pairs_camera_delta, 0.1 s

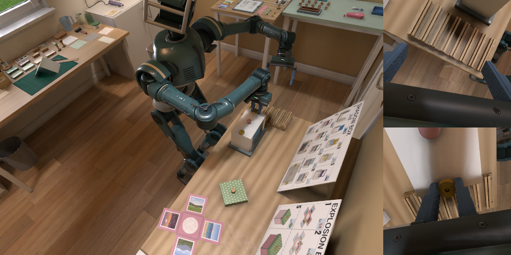R 315 -83 1151, 11 63 77, -80 -40 44, 23. L 445 -237 1208, -9 95 31, -94 -18 30, 110. Base. Camera 1011, -12 -63 -77

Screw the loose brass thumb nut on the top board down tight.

R: position x=+0 y=+0 z=+0 rotation rx=-0.1 ry=-0.8 rz=-1.0 grip=-6 | L: position x=+0 y=+0 z=+0 | base forward=+0 left=+0 turn_left=+0.0
